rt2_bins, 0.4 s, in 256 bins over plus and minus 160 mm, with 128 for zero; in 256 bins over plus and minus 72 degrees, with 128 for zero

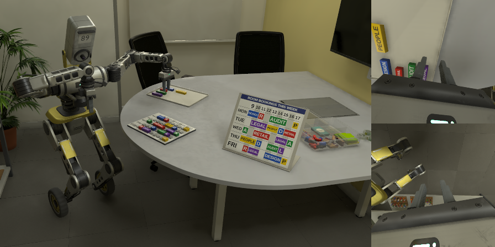R 329 -98 172, 0 0 -100, 97 -25 0, 35. L 155 564 82, 0 0 -100, 19 -98 0, 33. Base. Camera 1829 -867 896, -64 63 -44, 68 73 4

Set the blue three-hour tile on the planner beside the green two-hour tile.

0 128 128 128 128 128 128 173 66 192 127 128 128 131 178 128 128 128
